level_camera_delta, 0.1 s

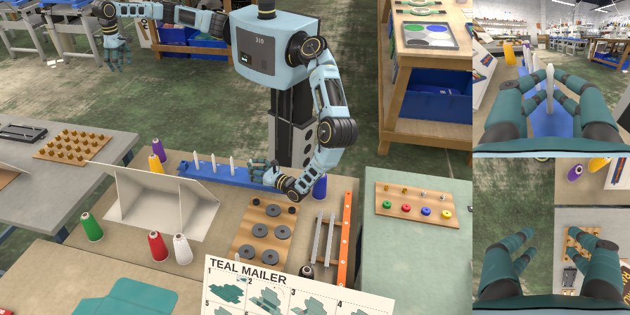R -523 559 1316, 0 100 0, -29 0 -96, 49, tips 19 -33 131, 19 33 131, -19 33 131, -19 -33 131. L 4 879 996, -74 1 68, 68 -1 74, 6, tips 19 9 131, 19 -13 131, -19 -13 130, -19 9 131. Base. Camera 968, -4 64 77, 100 7 0

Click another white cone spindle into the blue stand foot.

R500500500500500500501t500500500i500500500m500500500r500500500 L501502500500500500494t500478488i500536476m500535475r500467477 B500500500
